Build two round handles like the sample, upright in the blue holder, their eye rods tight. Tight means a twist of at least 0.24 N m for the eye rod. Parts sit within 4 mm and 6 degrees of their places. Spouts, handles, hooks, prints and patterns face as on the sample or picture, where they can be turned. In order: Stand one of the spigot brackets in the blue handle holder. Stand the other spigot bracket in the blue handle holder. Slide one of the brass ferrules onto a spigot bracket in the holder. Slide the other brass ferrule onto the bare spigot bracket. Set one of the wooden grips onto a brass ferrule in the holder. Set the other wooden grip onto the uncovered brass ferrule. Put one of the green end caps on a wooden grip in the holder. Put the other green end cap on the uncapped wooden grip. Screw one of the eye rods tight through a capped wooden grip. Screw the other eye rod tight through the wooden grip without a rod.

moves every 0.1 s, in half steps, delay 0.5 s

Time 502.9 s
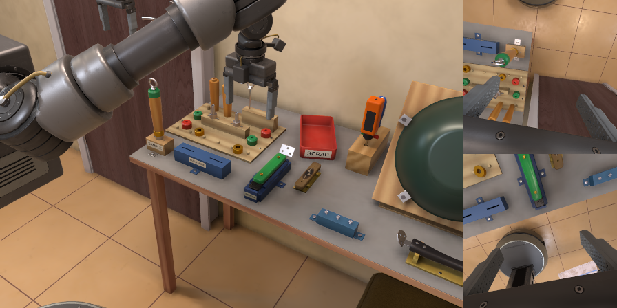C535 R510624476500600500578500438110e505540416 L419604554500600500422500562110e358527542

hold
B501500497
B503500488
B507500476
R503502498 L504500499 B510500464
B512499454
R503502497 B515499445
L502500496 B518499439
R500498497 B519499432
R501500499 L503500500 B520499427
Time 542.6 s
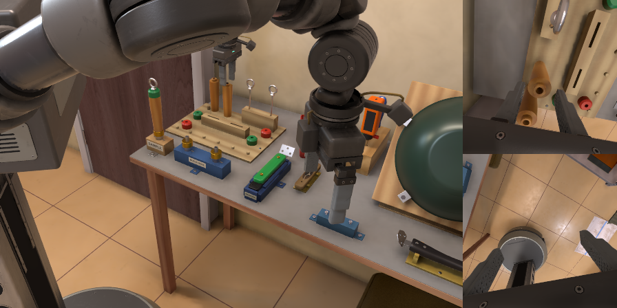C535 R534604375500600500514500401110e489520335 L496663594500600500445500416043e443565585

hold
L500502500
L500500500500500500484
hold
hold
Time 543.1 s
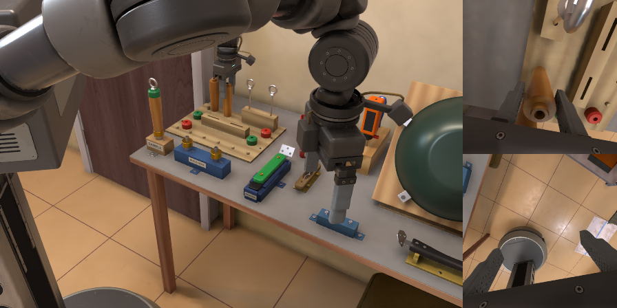C535 R534604375500600500515500401110e489520335 L496674594500600500445500416043e445571583

hold
hold
hold
L500492500500500500490
L500482500
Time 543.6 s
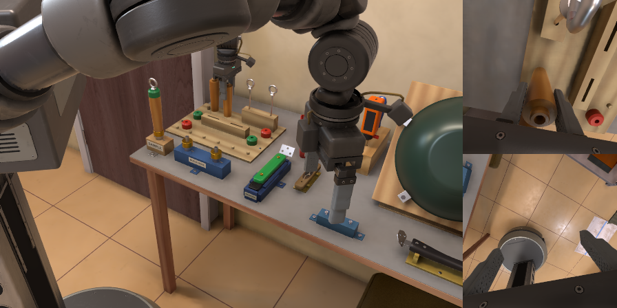C535 R534604375500600500514500401110e489520335 L496675594500600500445500416035e445572583

L500470500
L499460496
L496446475
L492436450
Re500498500 L492438426e485460507
L492446407e493468503
L489458397e502474498
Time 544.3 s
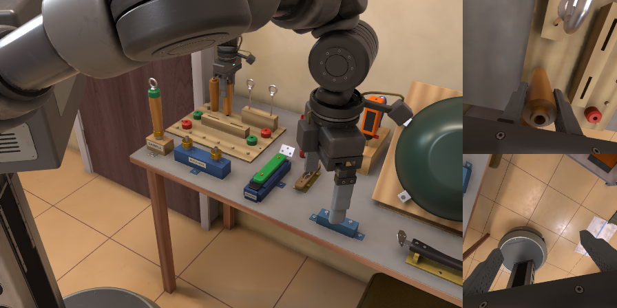C535 R534604375500600500514500401110e489520335 L496670594500600500445500416035e444568584

L490464395
L492466393
L490466393
L490466393e534476477
L490466393e544464467
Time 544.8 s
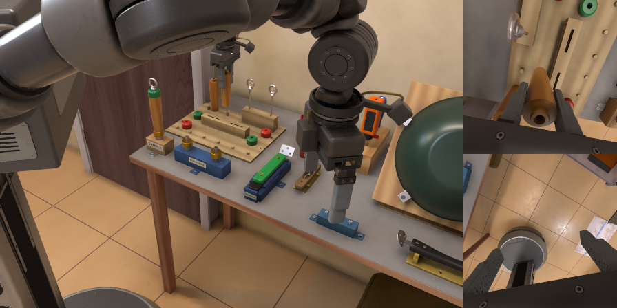C535 R534604375500600500514500401110e489519335 L495656579500600500445501416035e440561586

L490466393e549464462
L490466393e552468456
L490468395e553462450
L491468399e555454440
L491474413e546464445
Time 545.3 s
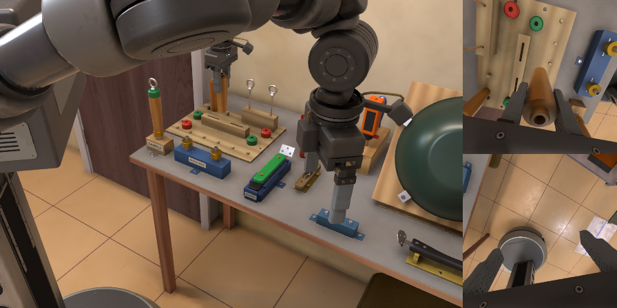C535 R534605375500600500514500401110e489520335 L492646548501600500445501416035e449553581

L492482430
L494490450
L497496471
L498500487
L501500496
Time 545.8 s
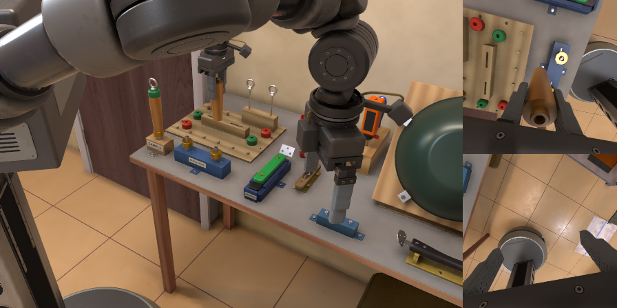C535 R534604375500600500515500401110e489520335 L489637520500600500445501416035e463543567

hold
hold
L500514500
L500532500
L500552500
